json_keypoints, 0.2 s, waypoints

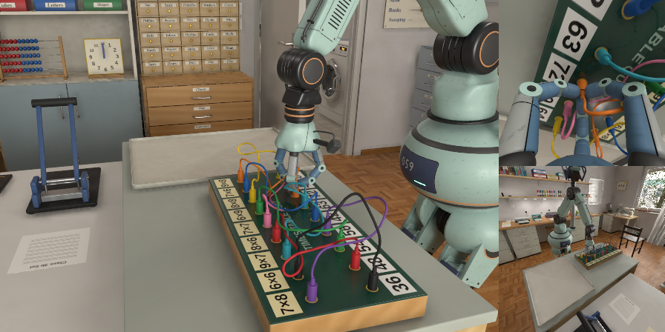R 449 97 62, 0 0 -100, 100 -3 0, 8, tips 0 -12 132, 12 7 132, -9 6 131. Base. Camera 758 869 436, -24 -90 -37, -97 26 0
{"arm": {"points": [448.5, 97.1, 181.7, 434.7, 97.2, 61.6, 463.2, 96.4, 61.7], "thumb": [0.0, -11.8, 131.7], "index": [11.6, 7.0, 131.7], "middle": [-9.4, 6.3, 131.3]}, "base": [0.0, 0.0, 0.000]}

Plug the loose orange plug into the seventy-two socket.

{"arm": {"points": [448.7, 97.2, 169.6, 435.7, 97.2, 49.6, 462.2, 96.4, 49.7], "thumb": [0.0, 6.8, 117.2], "index": [-11.3, -6.6, 109.8], "middle": [12.9, -7.1, 109.4]}, "base": [0.1, 0.2, 0.000]}
